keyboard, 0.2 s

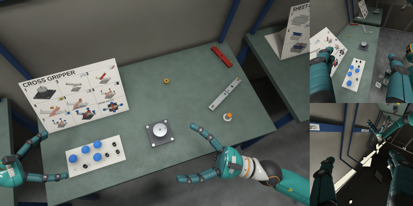R 99 627 132, -97 -15 20, -25 35 -91, 126, tips 0 -75 146, 12 74 147, -12 74 147. L -310 705 141, 73 48 49, 55 2 -83, 126, tips 0 75 145, 12 -74 147, -12 -74 147. Base. Camera 1108, 1 91 41, 100 -1 0

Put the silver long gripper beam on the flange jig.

R> d1 f54 w3 i17 l14
